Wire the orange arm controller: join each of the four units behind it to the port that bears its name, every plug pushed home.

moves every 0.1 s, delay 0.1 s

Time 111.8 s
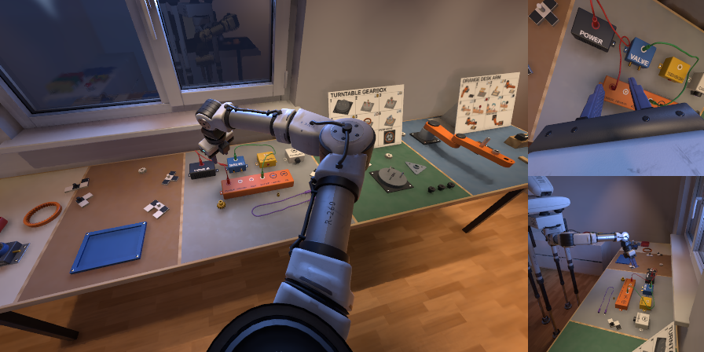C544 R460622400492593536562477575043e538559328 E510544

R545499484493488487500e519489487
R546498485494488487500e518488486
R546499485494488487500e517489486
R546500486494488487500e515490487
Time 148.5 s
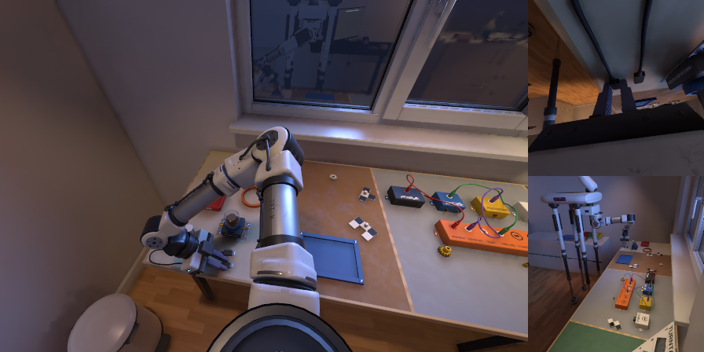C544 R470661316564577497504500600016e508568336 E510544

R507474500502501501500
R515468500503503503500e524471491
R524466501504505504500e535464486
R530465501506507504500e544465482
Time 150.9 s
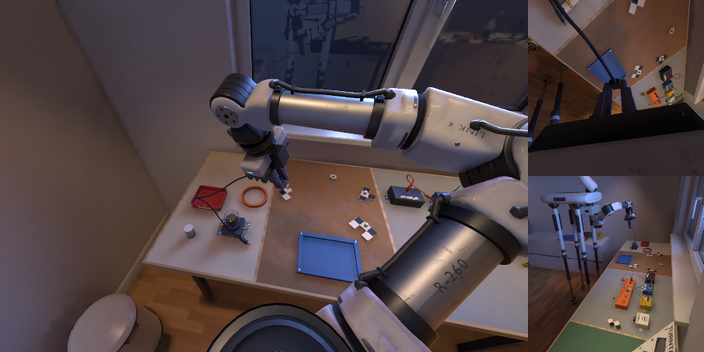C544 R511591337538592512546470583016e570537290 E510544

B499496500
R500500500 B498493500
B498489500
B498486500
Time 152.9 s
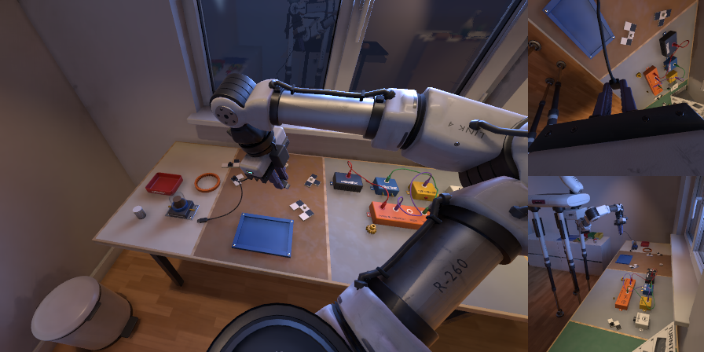C544 R511591337538592512546470583016e568537291 E510544

B491455499
B491455499
B491455500
B491455500
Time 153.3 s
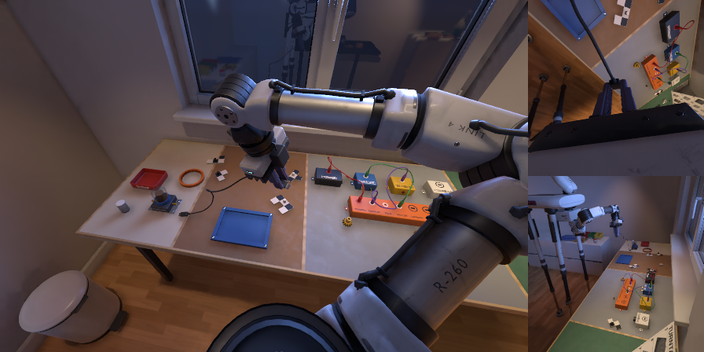C544 R511591337538592512546470583016e568537291 E510544

B491455500
B491456500
B491456499
B492457499
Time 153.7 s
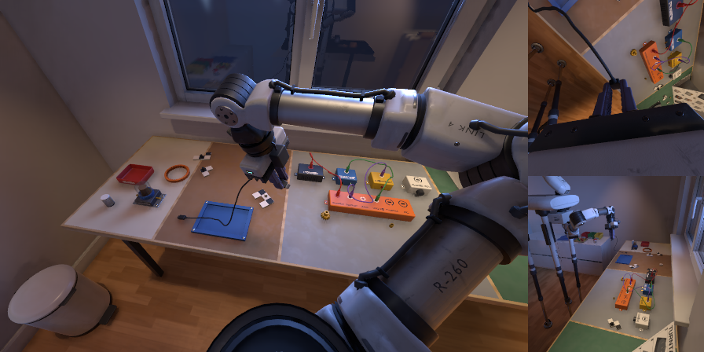C544 R511591337538592512546470583016e568537291 E510544

B492459500
B492461500
B492462500
B493463500
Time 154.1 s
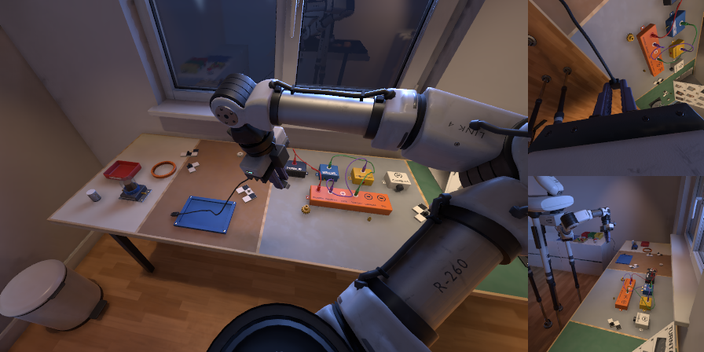C544 R511591337538592512546470583016e568537291 E510544

B493465499
B494468499
B494470500
B494472500
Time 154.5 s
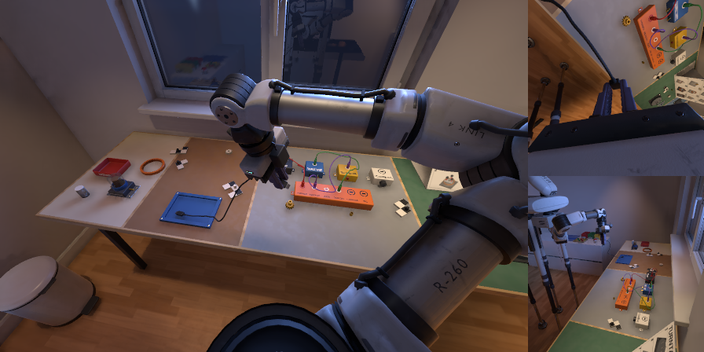C544 R511591337538592512546470583016e569537291 E510544

B495474500
B496477500
B496480500
B496483500
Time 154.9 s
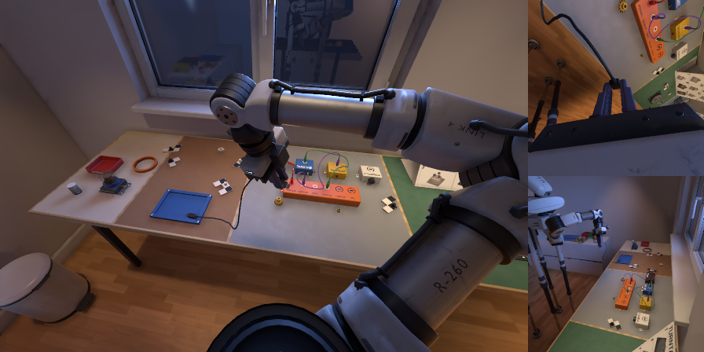C544 R511591337538592512546470583016e569537291 E510544

B497486500
B498489500
B498492500
B499495500
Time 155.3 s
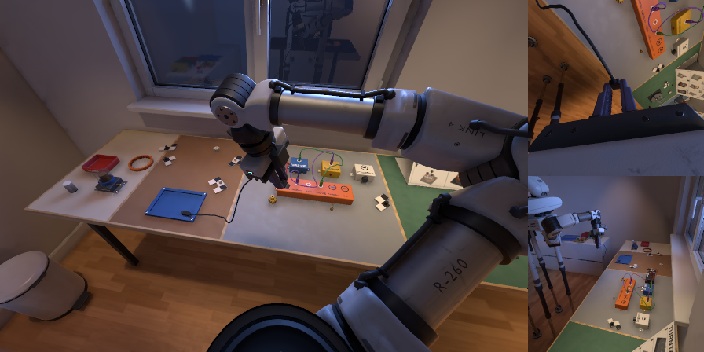C544 R511591337538592512546470583016e570537290 E510544

hold
hold
hold
hold
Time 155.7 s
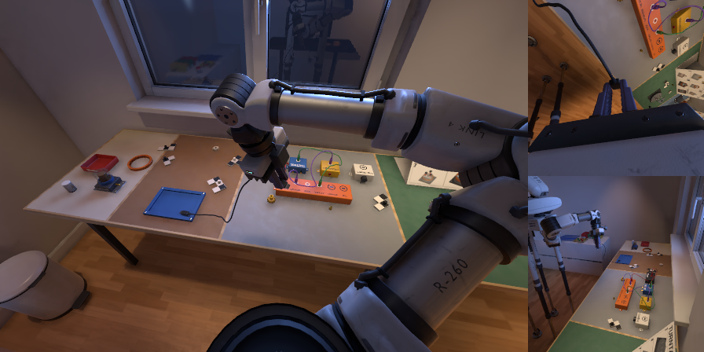C544 R511591337538592512546470584016e570537290 E510544

hold
R507498500502501501500
R516495501504503503500
R528491501506506505500
R538487502508509507500
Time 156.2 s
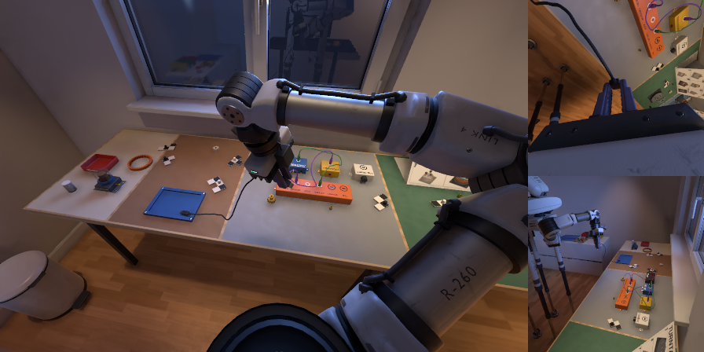C544 R514590337536592514548468582016e573538287 E510544

R545485503510510508500e527517453
R548484503511510509500e524519451
R549483503511511509500e521522453
R549485503511511508500e517523457
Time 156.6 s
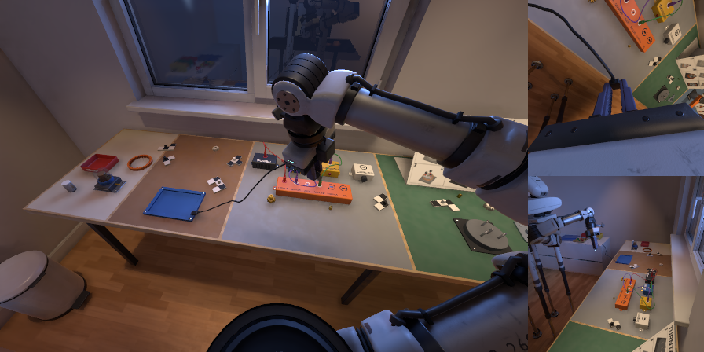C544 R532583338527593523563465569016e585545268 E510544

R546492506512511508500e513525464
R540502510512511508500e511528471
R534517515511511509500e509532480
R528529519511511509500e508536486
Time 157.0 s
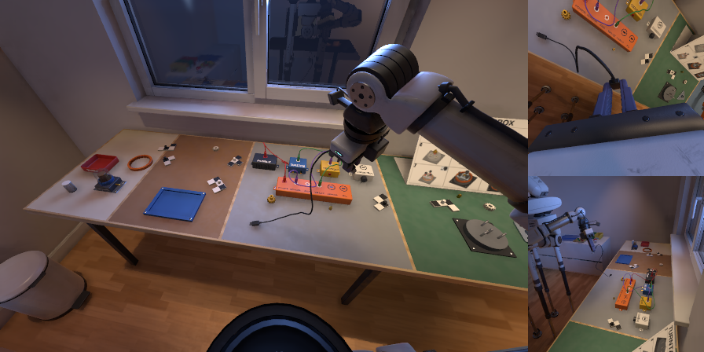C544 R552580341520592535578464551016e591557252 E510544

R524537522511510508500e507540489
R522541524512510508500e505543490
R521543524512511509500e503544491
R521542525512511509500e500544493
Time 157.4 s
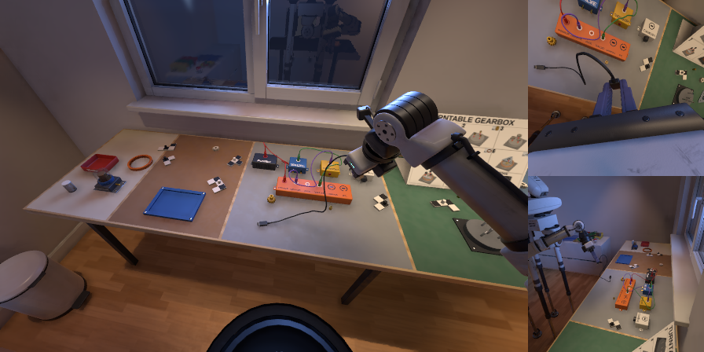C544 R564595351514587547589469532016e594574247 E510544

R517540528512511509500e498544499
R511538531511511509500e496542507
R503535537511510509500e495537514
R497533542512510508500e493535521
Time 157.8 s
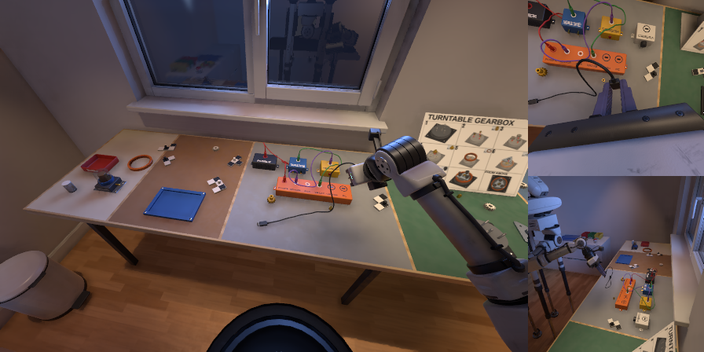C544 R571612363511580559597478511016e593592246 E510544

R494531544512511508500e491535525
R493530544512511509500e488535527
R492530541511510508500
R493530536509508507500
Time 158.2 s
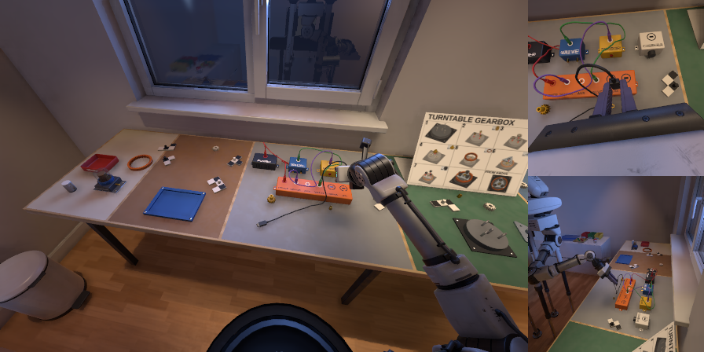C544 R570626381511571570599491493016e590607256 E510544

R495531525506505505500
R496530514504503502500
R497524506502502501500
R498517502e496508499
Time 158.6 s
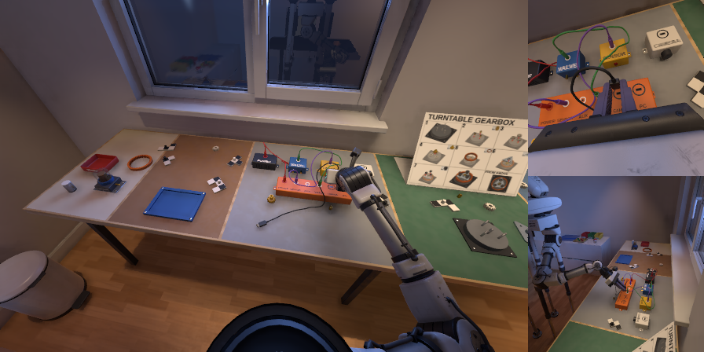C544 R568639392513565575599500484016e583620262 E510544

R500510501e499502499
R500505500
R499502500
hold
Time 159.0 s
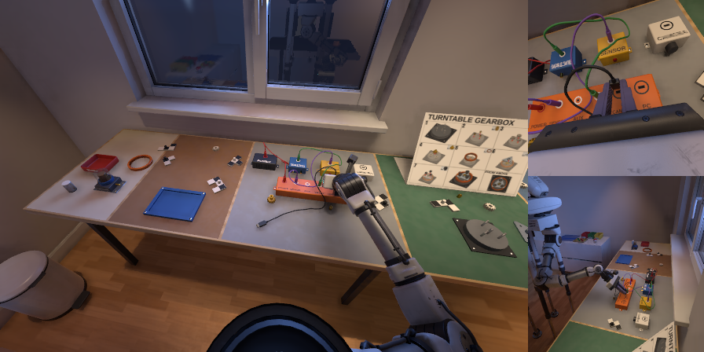C544 R568644393513564575599500483016e582622262 E510544

hold
R500503500
R500506500
R500509499
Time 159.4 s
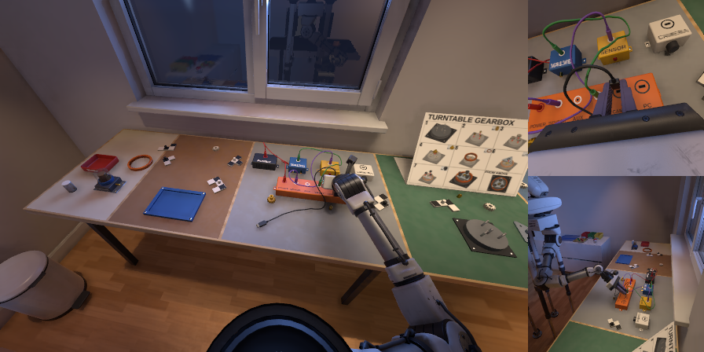C544 R568645393513564575599500483016e582623262 E510544

R500510499
R500510500
R500509500
R500509500
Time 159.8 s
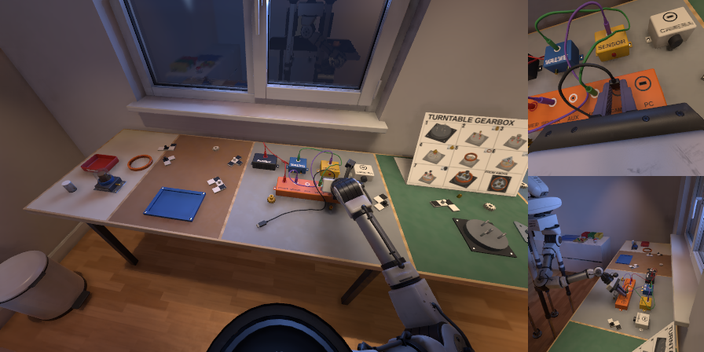C544 R568649393513564575599500483016e581625261 E510544

R500511500
R500512500
R500512500
hold
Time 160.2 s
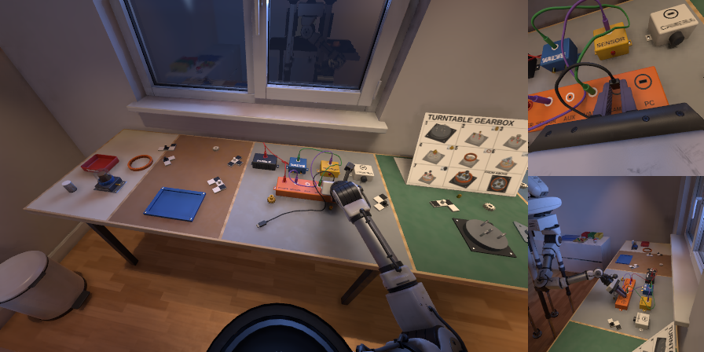C544 R568651393513563577599500483016e580627260 E510544

hold
R499505500
R499502500
R500500500e504493502
R500498500
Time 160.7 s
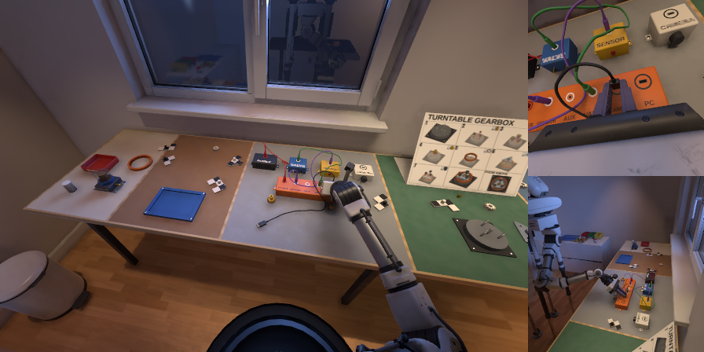C544 R568651393513563576599500483016e580627260 E510544

hold
hold
R500500500501500500519
R500502500
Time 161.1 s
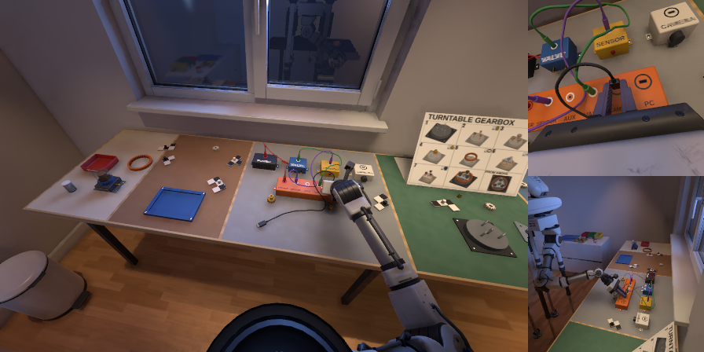C544 R568651392513565575599500483016e581625261 E510544

hold
hold
hold
hold
